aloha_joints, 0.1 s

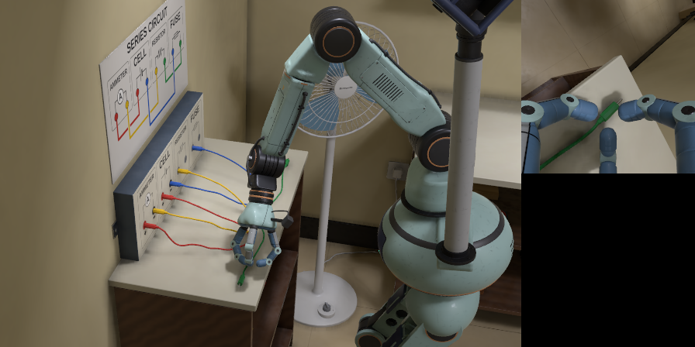R joints -17 33 123 -99 -35 91, 371 271 42, -1 61 -79, 86 40 30, 24, tips 0 -20 133, 17 10 133, -18 10 133. Torso joints 296. Base. Camera 86 1525 1122, 18 -82 -54, -97 -22 2
[-0.288, 0.579, 2.142, -1.733, -0.607, 1.584, 0.17, 0.000, -0.020, 0.133, 0.017, 0.010, 0.133, -0.018, 0.010, 0.133, 0.296, 0.000, 0.000, 0.000]

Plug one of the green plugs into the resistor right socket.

[-0.289, 0.621, 2.104, -1.718, -0.604, 1.577, 0.17, 0.000, -0.020, 0.133, 0.016, 0.009, 0.133, -0.017, 0.010, 0.133, 0.296, 0.000, 0.000, 0.000]
